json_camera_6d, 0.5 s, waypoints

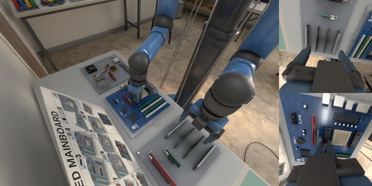R -9 27 638, -3 62 78, 54 -65 54, 15. L 199 130 452, -3 62 78, -62 -63 47, 94. Base. Camera 556, 3 -62 -78
{"right": {"position": [-0.009, 0.027, 0.638], "rotation": [-0.843, -0.435, 0.317, 0.538, -0.651, 0.536], "gripper": 0.015}, "left": {"position": [0.199, 0.130, 0.452], "rotation": [-0.783, 0.474, -0.403, -0.621, -0.625, 0.472], "gripper": 0.094}, "base": [0.000, 0.000, 0.000]}

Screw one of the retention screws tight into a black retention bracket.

{"right": {"position": [-0.009, 0.027, 0.638], "rotation": [-0.857, 0.390, -0.336, -0.514, -0.681, 0.521], "gripper": 0.015}, "left": {"position": [0.199, 0.130, 0.452], "rotation": [-0.783, 0.474, -0.403, -0.621, -0.625, 0.472], "gripper": 0.094}, "base": [0.000, 0.000, 0.000]}
